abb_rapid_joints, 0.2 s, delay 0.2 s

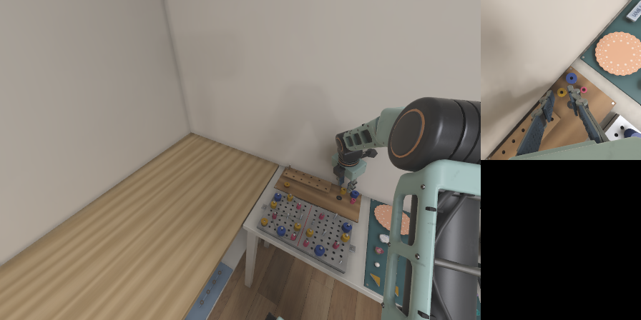R joints -20 44 -1 87 -29 37 69, 657 139 57, 35 -19 -92, -46 -89 0, 34. Torso joints 309. Base. Camera -12 185 647, 60 45 -66, 60 -80 0
MoveAbsJ [-20.4,43.6,-0.7,86.8,-28.6,36.8,68.8], vmax, fine, tool0;
g_MoveTo 33.8;
Set_torso [308.8];
Set_base [0.0,0.0,0.0];

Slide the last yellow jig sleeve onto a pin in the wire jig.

MoveAbsJ [-20.9,43.9,-1.4,87.3,-29.0,35.7,69.8], vmax, fine, tool0;
Set_base [0.2,0.1,0.0];
